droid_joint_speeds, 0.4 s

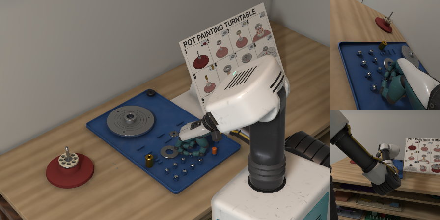R joints 13 41 106 55 -73 -19, 491 -357 747, 0 0 -100, 86 51 0, 2, tips 18 34 105, 19 58 108, 6 44 71, -10 40 63, -21 39 57. Torso joints 245. Base. Camera -298 648 1930, 52 -59 -62, -75 -67 0

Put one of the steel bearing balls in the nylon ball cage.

[0.00, 0.04, 0.04, 0.03, -0.01, 0.04, 1.00, 0.000, 0.000, 0.000, 0.000, 0.000, 0.000, 0.000, 0.000, -0.010, 0.000, 0.002, -0.008, -0.001, 0.003, -0.006, 0.000, 0.000, 0.000, 0.000]
